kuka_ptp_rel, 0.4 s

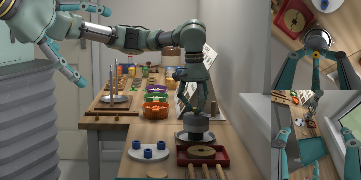R joints 55 44 -19 123 -112 98 -131, 455 -127 1199, 27 81 -51, 96 -27 8, 142, tips 0 -82 147, 71 41 147, -71 41 147. L joints 57 59 -51 91 -148 118 174, 510 429 944, 7 -1 -100, -98 -16 -7, 21, tips 0 18 146, 15 -9 146, -17 -10 146. Torso joints 414. Base. Camera 881 -715 1277, -45 86 -22, 89 46 -1

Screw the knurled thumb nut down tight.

L: PTP_REL {A1 5.02, A2 1.49, A3 -8.13, A4 -0.39, A5 5.85, A6 -5.20, A7 -37.30}
L: GRIP(6.0)
